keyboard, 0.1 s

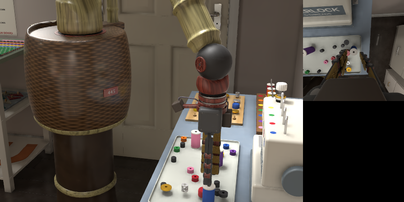R 138 508 900, 0 100 1, -23 1 -97, 45. Base. Camera 608, 0 34 94, 100 1 0

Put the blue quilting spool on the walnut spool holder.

> f1
